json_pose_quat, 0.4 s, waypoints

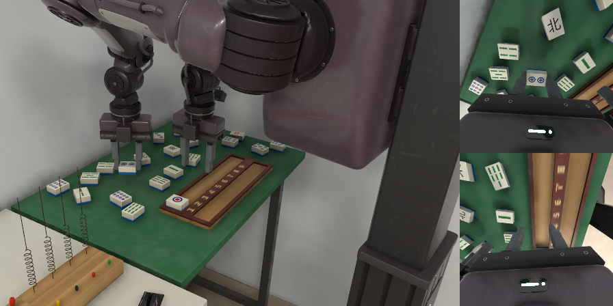R 388 -32 67, 0 1 -100, -97 -23 0, 52. L 524 59 49, 0 0 -100, -74 -67 0, 39. Base. Camera -237 686 568, 53 -72 -44, -78 -62 6
{"right": {"position": [0.388, -0.032, 0.067], "rotation": [0.002, -0.785, 0.619, 0.001], "gripper": 0.052}, "left": {"position": [0.524, 0.059, 0.049], "rotation": [0.001, 0.913, -0.408, -0.001], "gripper": 0.039}, "base": [0.000, 0.000, 0.000]}

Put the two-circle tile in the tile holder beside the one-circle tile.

{"right": {"position": [0.426, -0.146, 0.067], "rotation": [0.000, -0.806, 0.593, 0.001]}, "left": {"position": [0.510, 0.056, 0.062], "rotation": [0.001, 0.902, -0.432, -0.001], "gripper": 0.030}}
